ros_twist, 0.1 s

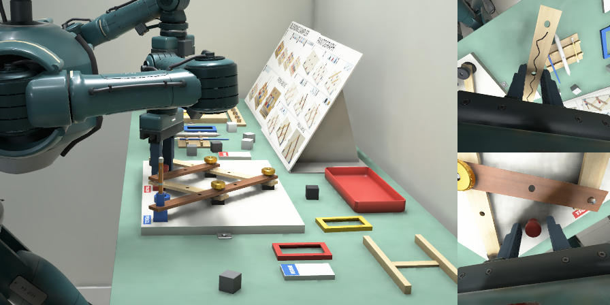R 280 113 17, 0 0 -100, -45 -89 0, 42. L 310 412 140, 0 0 -100, 64 77 0, 25. Base. Camera 260 -1401 442, 10 96 -25, 100 -10 2

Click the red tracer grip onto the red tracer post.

right_twist: {linear: {x: 0.000, y: 0.000, z: 0.000}, angular: {x: 0.00, y: 0.00, z: 0.00}}
right_gripper: {position: 0.020}
left_twist: {linear: {x: 0.000, y: 0.000, z: 0.000}, angular: {x: 0.00, y: 0.00, z: 0.00}}
left_gripper: {position: 0.019}
cmd_vel: {linear: {x: 0.000, y: 0.000}, angular: {z: 0.00}}
